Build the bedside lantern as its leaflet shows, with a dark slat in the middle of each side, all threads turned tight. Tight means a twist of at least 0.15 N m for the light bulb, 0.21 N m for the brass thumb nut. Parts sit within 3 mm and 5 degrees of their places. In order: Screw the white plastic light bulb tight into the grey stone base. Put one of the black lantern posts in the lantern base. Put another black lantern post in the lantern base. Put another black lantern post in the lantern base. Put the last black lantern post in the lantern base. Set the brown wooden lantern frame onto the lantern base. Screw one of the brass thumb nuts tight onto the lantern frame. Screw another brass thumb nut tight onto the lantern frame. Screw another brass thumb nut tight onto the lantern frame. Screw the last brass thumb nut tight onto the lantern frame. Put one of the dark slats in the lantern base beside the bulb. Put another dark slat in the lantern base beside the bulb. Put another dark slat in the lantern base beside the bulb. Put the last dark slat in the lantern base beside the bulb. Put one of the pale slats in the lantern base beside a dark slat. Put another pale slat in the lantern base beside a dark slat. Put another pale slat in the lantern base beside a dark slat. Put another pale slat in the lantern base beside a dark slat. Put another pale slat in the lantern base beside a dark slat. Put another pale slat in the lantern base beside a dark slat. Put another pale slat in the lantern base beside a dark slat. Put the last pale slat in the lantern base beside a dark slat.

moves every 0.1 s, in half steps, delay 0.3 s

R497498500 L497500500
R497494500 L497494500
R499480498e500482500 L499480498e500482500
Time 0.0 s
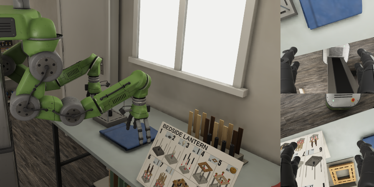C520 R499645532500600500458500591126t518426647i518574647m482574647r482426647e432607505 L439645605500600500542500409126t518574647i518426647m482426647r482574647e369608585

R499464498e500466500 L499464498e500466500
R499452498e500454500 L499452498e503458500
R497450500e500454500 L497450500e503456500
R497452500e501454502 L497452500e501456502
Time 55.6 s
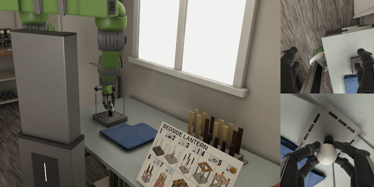C520 R451676683512599495518503598027t519478646i518521646m482520646r482479646e457603611 L353618699501600500587500549126t518574647i518426647m482426647r482574647e366581628

R504484499507454515500t500498500m500503500
R502494496502416506500m500503500r500497500
R500498497500398500500t500499500i500502500m500503500r500497500
R500500500499394498500
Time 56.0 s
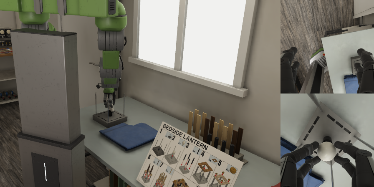C520 R452673684501600500512500599034t519474646i518524646m482523646r482476646e460605607 L353618699501600500587500549126t518574647i518426647m482426647r482574647e366581628

R500498500499392498500t500499501
R500498497500392500500i500501501
R502498496500392500500t500499501m500501501r500499501
R503500495500392500500i500501501
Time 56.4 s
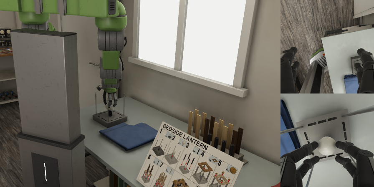C520 R452673684500600500440500580037t519473646i518526646m482527646r482473646e461605607 L353618699501600500587500549126t518574647i518426647m482426647r482574647e366581628

R502498496500394500500
R502498499500394500500
R502498499502392499500
R502498499502392499500
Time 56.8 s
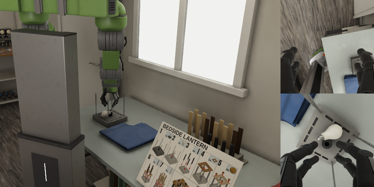C520 R452672684500600500401500512039t519472647i518527647m482528647r482472647e461604607 L353618699501600500587500549126t518574647i518426647m482426647r482574647e366581628

R500498497500392500500
R500498497500394500500
R502500496500394500500
R502500496502392499500
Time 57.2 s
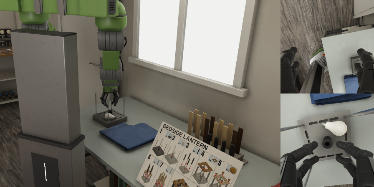C520 R452672684500600500430500429039t519472647i518528647m482528647r482472647e461602607 L353618699501600500587500549126t518574647i518426647m482426647r482574647e366581628

R500498497502392499500
R500498497500392500500
R502498499500394500500
R503498497502394499500
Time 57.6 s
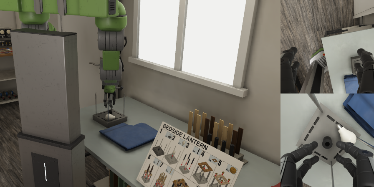C520 R452673684500600501493501400040t519472647i518528647m482528647r482472647e461601607 L353618699501600500587500549126t518574647i518426647m482426647r482574647e366581628

R502498496502392499500
R500500494500392500500
R500498497500392500500
R502498499500394500500
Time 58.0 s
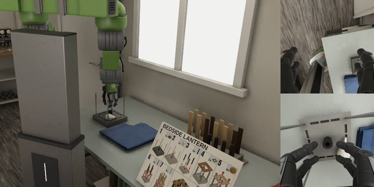C520 R452672684500600501567500426040t519472647i518528647m482528647r482472647e461599607 L353618699501600500587500549126t518574647i518426647m482426647r482574647e366581628

R502498499500394500500
R502498499500392500500t500503500i500497500m500497500r500503500
R500498497502392499500t500505500i500495500m500495500r500506500
R502498496502398499500t500505500i500495500m500495500
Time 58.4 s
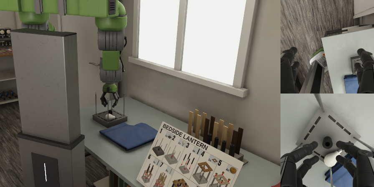C520 R452673684500600500600500497040t519472647i518528647m482528647r482472647e461597607 L353618699501600500587500549126t518574647i518426647m482426647r482574647e366581628

R502498496500432500500t500503499i500496499m500496499r500504499
R502498496500470500500t500507498i500490497m500489497r500510497
R502498499500492500500t500501500i500499500m500499500r500501500
R502500499500502500500
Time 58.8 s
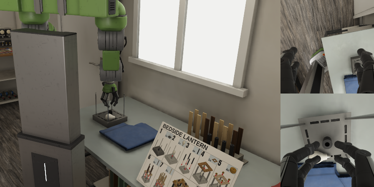C520 R452672684500600501574499567030t519477647i518523647m482523647r482477647e460596608 L353618699501600500587500549126t518574647i518426647m482426647r482574647e366581628

R500498497500538500500e501496504
R500498497501582502500
R500498497501604502500
R502500496500610500500
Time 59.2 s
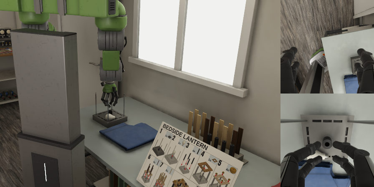C520 R452673684500600500577499564026t519479646i518521646m482521646r482479646e460595608 L353618699501600500587500549126t518574647i518426647m482426647r482574647e366581628

R502498496500610500500
R502498499501610502500
R502498499501608502500
R502500496500608500500
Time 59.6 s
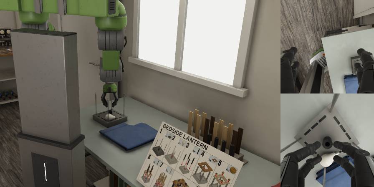C520 R452673684500600500599500489027t519479647i518521647m482522647r482479647e460597607 L353618699501600500587500549126t518574647i518426647m482426647r482574647e366581628

R500500497500610500500
R500498497500610500500
R502498496500608500500
R502500499501608502500
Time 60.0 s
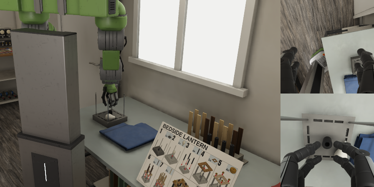C520 R452673684500600501567500426027t519479647i518521647m482522647r482479647e461599607 L353618699501600500587500549126t518574647i518426647m482426647r482574647e366581628

R502500499501610502500
R502498496500610500500
R502498496500610500500
R500498497501608502500
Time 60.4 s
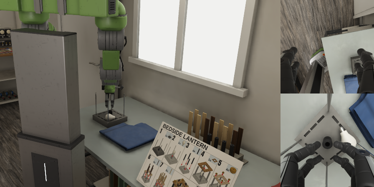C520 R452673684500600501481501402027t519479647i518521647m482522647r482479647e461602607 L353618699501600500587500549126t518574647i518426647m482426647r482574647e366581628

R500500497501610502500
R502500499498610501500
R500498497498608501500
R500498497500608500500
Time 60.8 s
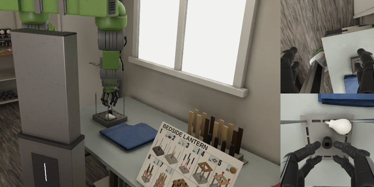C520 R452673684500600501421501438027t519479647i518521647m482522647r482479647e461603607 L353618699501600500587500549126t518574647i518426647m482426647r482574647e366581628

R503500497500608500500
R503498497501610502500
R500498497501610502500
R500500497500610500500
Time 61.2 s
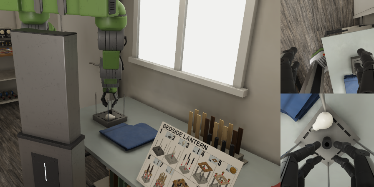C520 R452673684500600500403500525027t519479647i518521647m482522647r482479647e461604607 L353618699501600500587500549126t518574647i518426647m482426647r482574647e366581628

R500500497500608500500
R500498497500608500500
R502498499501610502500
R503498497501604502500
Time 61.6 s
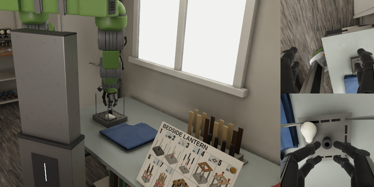C520 R452673684500600500445500583027t519479647i518521647m482522647r482479647e461605607 L353618699501600500587500549126t518574647i518426647m482426647r482574647e366581628

R502500496500568500500
R500498497500526500500
hold
hold
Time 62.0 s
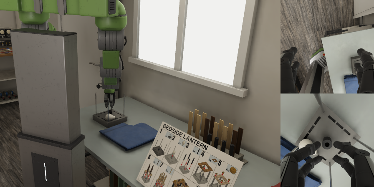C520 R452673684500600500518500598027t519479647i518521647m482522647r482479647e461606607 L353618699501600500587500549126t518574647i518426647m482426647r482574647e366581628

R502498496500498500500t500498500i500502500m500502500r500498500
R502498496500496500500t500493500i500507500m500506500r500493500
R502498499500500500500m500506500
R502500499500506500500
R502498496500502500500
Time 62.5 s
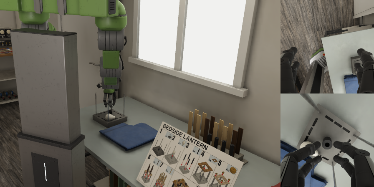C520 R452673684500600500522500597029t519478647i518522647m482522647r482478647e461606607 L353618699501600500587500549126t518574647i518426647m482426647r482574647e366581628

R502498496501488502500
R500498497501450502500
R500498497500412500500
R500498497502396499500
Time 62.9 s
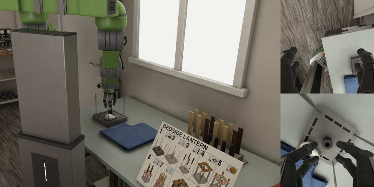C520 R452673684500600500522500597041t519472647i518528647m482528647r482472647e461606607 L353618699501600500587500549126t518574647i518426647m482426647r482574647e366581628

R502498499502394499500
R502500496499394498500
R502498499500392500500
R502498499500392500500
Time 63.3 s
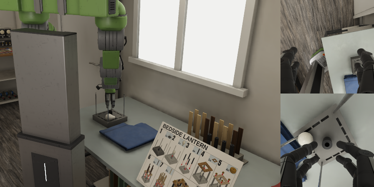C520 R452673684500600501460499592041t519472647i518528647m482528647r482472647e461606606 L353618699501600500587500549126t518574647i518426647m482426647r482574647e366581628

R502498496500394500500
R502498496500394500500
R502500496502394499500
R502498499502392499500
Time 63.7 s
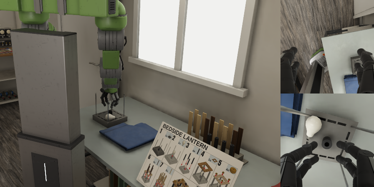C520 R452673684500600500410500544041t519472647i518528647m482528647r482472647e461605607 L353618699501600500587500549126t518574647i518426647m482426647r482574647e366581628

R500498497500392500500
R500498497500394500500
R500498497500394500500
R500498497502394499500
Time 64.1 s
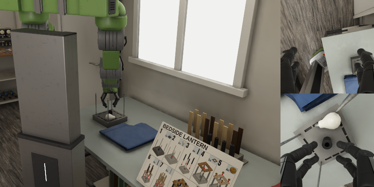C520 R452673684500600501410500456041t519472647i518528647m482528647r482472647e461604607 L353618699501600500587500549126t518574647i518426647m482426647r482574647e366581628

R502498496502392499500
R502498496500392500500
R502498499500394500500
R502498499502394499500
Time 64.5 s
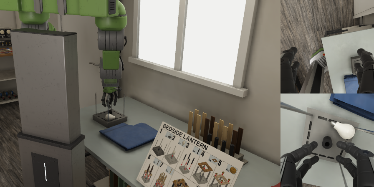C520 R452673684500600501469501405041t519472647i518528647m482528647r482472647e461603607 L353618699501600500587500549126t518574647i518426647m482426647r482574647e366581628

R502500496502394499500
R502500496500394500500
R502498499500392500500
R502496499500392500500
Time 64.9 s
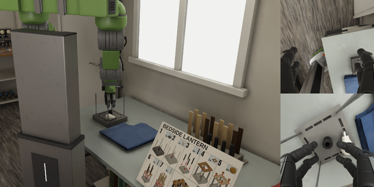C520 R452673684500600501538501408041t519472647i518528647m482528647r482472647e461602607 L353618699501600500587500549126t518574647i518426647m482426647r482574647e366581628

R500498497500394500500
R500498497500394500500
R500498497502392499500t500503500i500497500m500497500r500503500
R502498496502392499500t500505500i500495500m500495500r500505500
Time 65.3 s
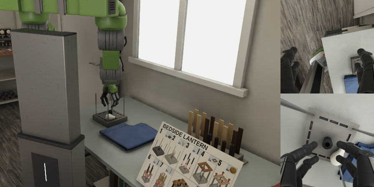C520 R452673684500600500593500464041t519472647i518528647m482528647r482472647e461600607 L353618699501600500587500549126t518574647i518426647m482426647r482574647e366581628

R502500496500400500500i500495500m500495500r500505500
R502498499500436500500t500502500i500498500m500499500r500501500
R502498499500474500500t500504499i500494498m500494498r500506498
R502498499500492500500t500502500i500498500m500498500r500502500
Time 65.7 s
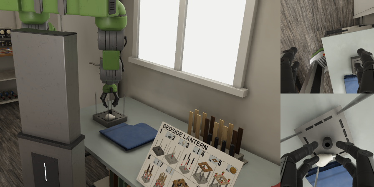C520 R452673684500600501586499551034t519475647i518525647m482525647r482475647e461598607 L353618699501600500587500549126t518574647i518426647m482426647r482574647e366581628

R502498496500504500500t500504499i500494499m500494499r500506499
R502498496500544500500t500500501i500500501m500501501r500500501
R502500496500586500500
R502498499501606502500i500502501
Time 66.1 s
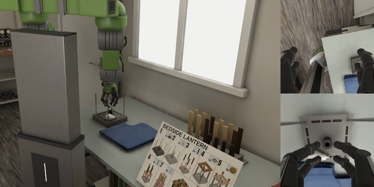C520 R452673684500600500574500567027t519479646i518521646m482521646r482479646e461597608 L353618699501600500587500549126t518574647i518426647m482426647r482574647e366581628

R500498497501610502500
R500498497500610500500r500499500
R500500497500610500500
R500500497501610502500
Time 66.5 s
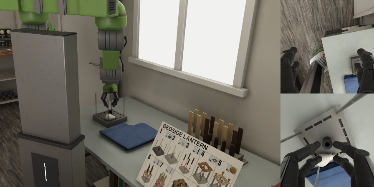C520 R452673684500600500598500521026t519479647i518521647m482521647r482479647e461599607 L353618699501600500587500549126t518574647i518426647m482426647r482574647e366581628

R502500496501608502500
R503498497500608500500
R502498499500610500500
R500500497500610500500
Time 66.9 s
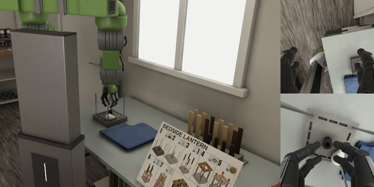C520 R452673684500600501575501434027t519479647i518521647m482521647r482479647e461602607 L353618699501600500587500549126t518574647i518426647m482426647r482574647e366581628

R500500497500608500500
R502498499501608502500
R500498497501610502500
R502498496498610501500
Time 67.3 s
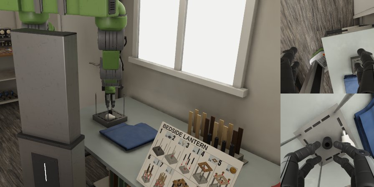C520 R452674684500600500513500401027t519479647i518521647m482521647r482479647e461603607 L353618699501600500587500549126t518574647i518426647m482426647r482574647e366581628

R502498496498608501500
R502500499500608500500
R502498499500610500500
R500498497500610500500
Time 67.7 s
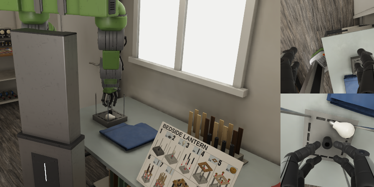C520 R452673684500600500436500423027t519479647i518521647m482521647r482478647e461604607 L353618699501600500587500549126t518574647i518426647m482426647r482574647e366581628

R502500496500610500500
R502500496501608502500
R500498497501608502500
R500498497500610500500e500492503 Le500502503
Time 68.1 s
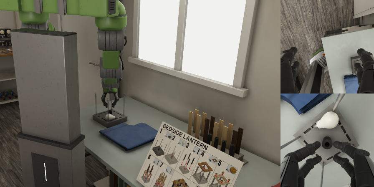C520 R452673684500600500400500494027t519479647i518521647m482521647r482478647e461605607 L353618699501600500587500549126t518574647i518426647m482426647r482574647e366581628

R502498499500610500500
R502500499501608502500
R502500496501608502500
R502498496500610500500
